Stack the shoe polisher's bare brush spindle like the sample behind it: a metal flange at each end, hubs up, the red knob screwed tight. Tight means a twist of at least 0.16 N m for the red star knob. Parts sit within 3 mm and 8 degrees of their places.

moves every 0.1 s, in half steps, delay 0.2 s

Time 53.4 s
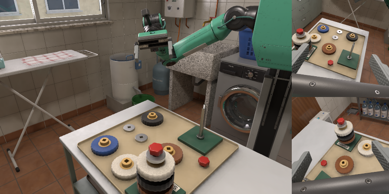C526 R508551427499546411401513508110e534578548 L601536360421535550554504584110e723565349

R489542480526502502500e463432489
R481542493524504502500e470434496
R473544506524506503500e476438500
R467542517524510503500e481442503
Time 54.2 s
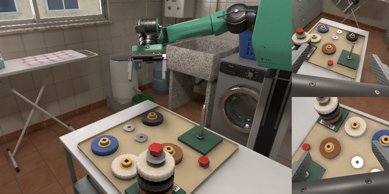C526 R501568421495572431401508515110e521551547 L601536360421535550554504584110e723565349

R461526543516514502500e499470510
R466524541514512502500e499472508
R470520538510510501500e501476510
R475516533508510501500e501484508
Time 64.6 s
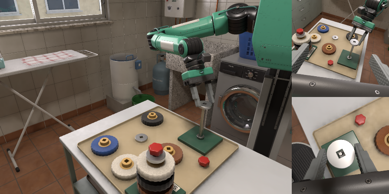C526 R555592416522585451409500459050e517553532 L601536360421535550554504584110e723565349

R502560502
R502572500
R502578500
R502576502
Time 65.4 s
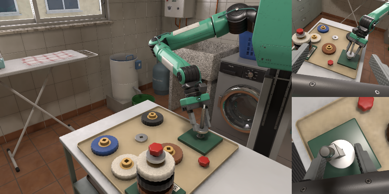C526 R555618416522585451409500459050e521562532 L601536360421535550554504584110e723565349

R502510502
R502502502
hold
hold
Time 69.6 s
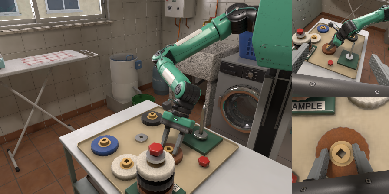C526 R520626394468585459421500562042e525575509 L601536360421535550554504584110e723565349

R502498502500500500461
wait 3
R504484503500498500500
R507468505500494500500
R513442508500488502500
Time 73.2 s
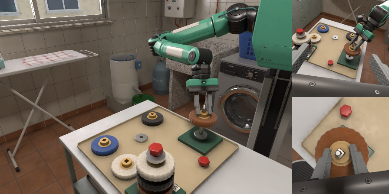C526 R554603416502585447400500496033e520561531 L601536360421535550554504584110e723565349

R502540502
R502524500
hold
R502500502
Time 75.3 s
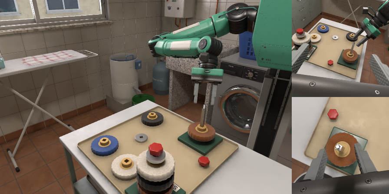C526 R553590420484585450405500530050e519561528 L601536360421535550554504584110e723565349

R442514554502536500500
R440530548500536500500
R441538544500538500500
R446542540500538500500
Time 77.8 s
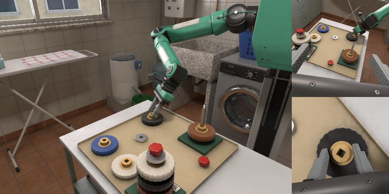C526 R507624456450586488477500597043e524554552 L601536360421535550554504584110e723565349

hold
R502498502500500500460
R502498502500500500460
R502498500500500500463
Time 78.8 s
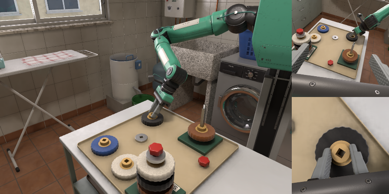C526 R507625456450586488477500597033e524555551 L601536360421535550554504584110e723565349

R537436471500474500500
R541428466500468502500
R541428466500466502500
R539432467500464500500
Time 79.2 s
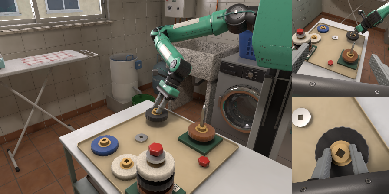C526 R511617451452586483466500594033e523553551 L601536360421535550554504584110e723565349

R537432467498462500500
R537436469498462500500
R539438469500462500500
R537440469500464500500
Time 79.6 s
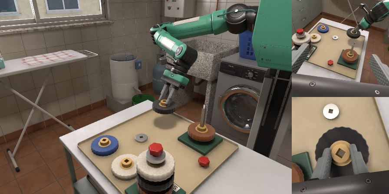C526 R520601443459586469440500580033e522549551 L601536360421535550554504584110e723565349

R539440469500464500500
R539442469500464500500
R543444468500462500500
R548450465498462500500e491504468
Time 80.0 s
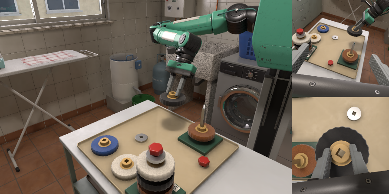C526 R527590437467586461423500564033e521547549 L601536360421535550554504584110e723565349

R552454461498464500500e488508458
R563466455500464500500e486518441
R570480450500464500500
R572500448500466500500
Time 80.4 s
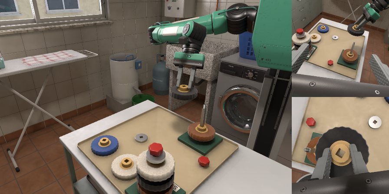C526 R538579429481586452407500537033e519548542 L601536360421535550554504584110e723565349

R566516453500470500500
R552518465500478500500
R533514481498488500500
R515506492
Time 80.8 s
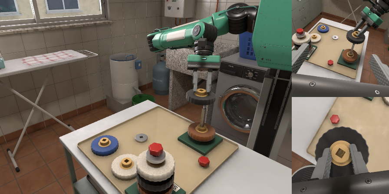C526 R552580418492586449401500515033e517555528 L601536360421535550554504584110e723565349

hold
R502498502500500500500
hold
hold
R500506502
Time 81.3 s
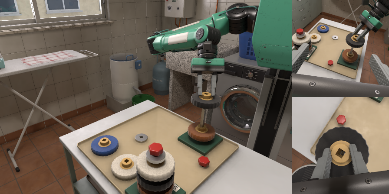C526 R555582416494586449401500511033e518557525 L601536360421535550554504584110e723565349

R500516502
R502524502
R502530502
R502536502
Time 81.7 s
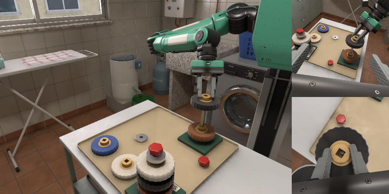C526 R554584416494586449401500511033e518558525 L601536360421535550554504584110e723565349

R502540502
R502552502
R502562500
R504564501
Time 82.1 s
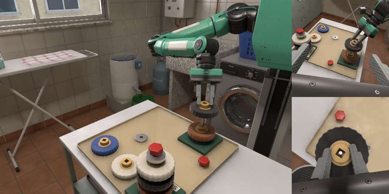C526 R554592416494586449401500511033e519561527 L601536360421535550554504584110e723565349

R502556502
R502540502
R502522502
R502508502
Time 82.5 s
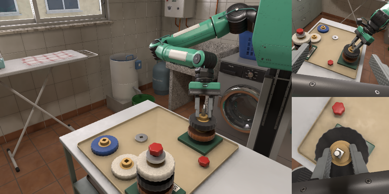C526 R554605416494586449401500511033e521565529 L601536360421535550554504584110e723565349

hold
hold
R502500500500500500514
hold
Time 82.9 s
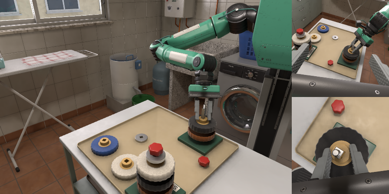C526 R554607416494586449401500511033e522566530 L601536360421535550554504584110e723565349

hold
R502498502
R502490502
R504478503
R504454503500502500500e490482488
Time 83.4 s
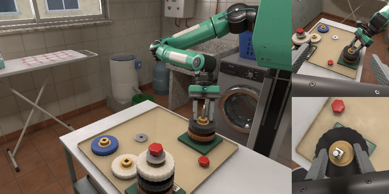C526 R554608416494586449401500511047e522567530 L601536360421535550554504584110e723565349

R504428501500504500500
R497410492500506500503
R481408475500508500500
R460430458498508502500
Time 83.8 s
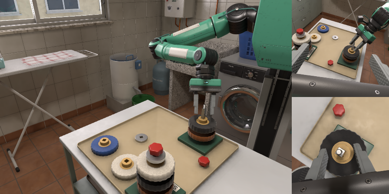C526 R555599416493586449401500513047e520563528 L601536360421535550554504584110e723565349

R436466442498510502500
R420502438498510500500
R414526441498510500500
R412540451498510502503
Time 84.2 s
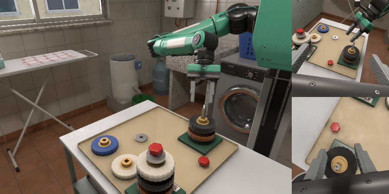C526 R547585408490585448402500519050e518561520 L601536360420535550554504584110e723565349

R413550457498510502500
R412556463498512502504e505512481
R412558467498512502500
R410556469498510502500
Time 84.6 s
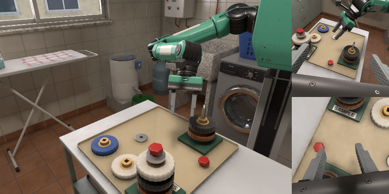C526 R528592397486585449403500526053e519564515 L601536360421535550554504584110e723565349

R411560471498510502500
R411560471498510502500
R411558471498510502500
R414552467498508502500
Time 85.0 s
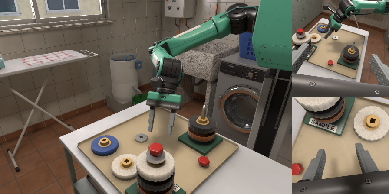C526 R509605389482584449406500533054e520566510 L601536360421535550554504584110e723565349

R420546466500508502500
R435536472500506502500
R456526481
R475512490
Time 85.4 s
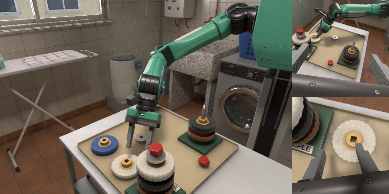C526 R491616382479584450408501539054e522569501 L601536360421535550554504584110e723565349

R490502497
hold
R502500502500502502500
hold
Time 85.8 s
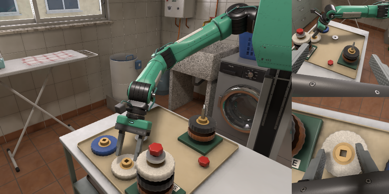C526 R484620379478584450408500540054e523570496 L601536360421535550554504584110e723565349

hold
hold
R500508502500500500496
R498520502498500500489
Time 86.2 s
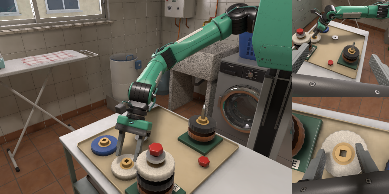C526 R484620379477584450409500541054e524570496 L601536360421535550554504584110e723565349

R500526502
R502522502
R502514502
hold
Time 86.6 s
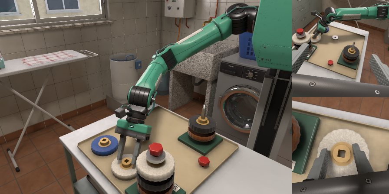C526 R484624379478583449409500541043e524572496 L601536360421535550554504584110e723565349

hold
R502496500500498500460
R502496500500500500460
R502498500500500500467
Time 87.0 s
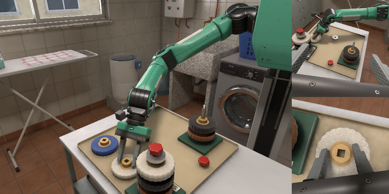C526 R484626380478583449409500541039e525572496 L601536360421535550554504584110e723565349

hold
hold
hold
R506488511
R515474522
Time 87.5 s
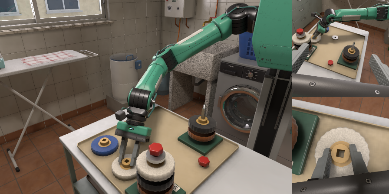C526 R484626379478583449409500541033e525572496 L601536360421535550554504584110e723565349

R525452538500502500500
R539436548
R551426554500502500500
R561422553
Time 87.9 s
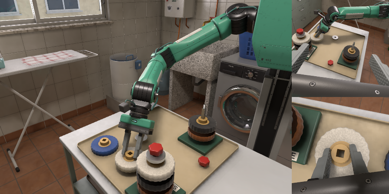C526 R487619385477583450409500541033e523571501 L601536360421535550554504584110e723565349

R570422549500502500500
R574422543
R579424538500504498500
R582426534
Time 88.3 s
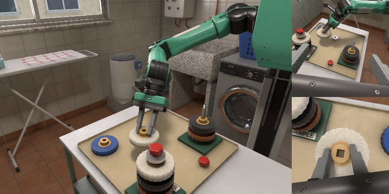C526 R500604395476583450410500543033e520566514 L601536360421535550554504584110e723565349

R588430531502502500500
R591434530502502500500
R592438532500504500500
R594442534
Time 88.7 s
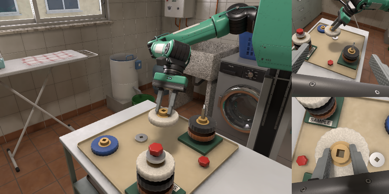C526 R515590402475583450410500544033e518561520 L601536360421535550554504584110e723565349

R599454539500502498500e496490489
R601470541500502498500
R597494541
R590514535500502500500
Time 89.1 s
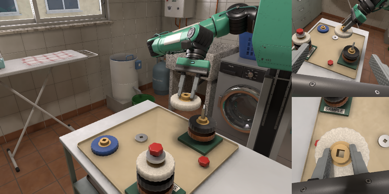C526 R534579409474583451411500546033e518559519 L601536360421535550554504584110e723565349

R567520524
R542516514
R521508507
R508502503
